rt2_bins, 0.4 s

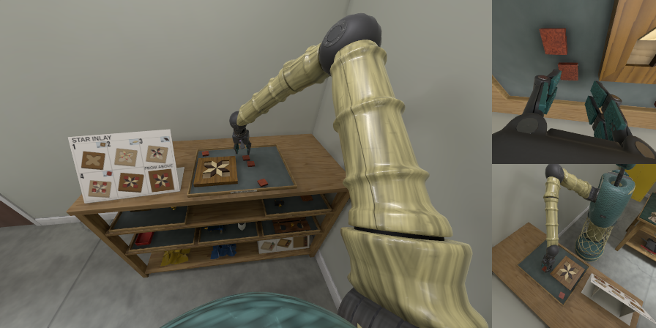R 896 -287 81, 31 -19 -93, 50 87 -1, 55. Camera 131 -30 612, 74 -27 -62, -34 -94 0

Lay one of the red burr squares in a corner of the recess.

0 138 111 119 128 127 165 129
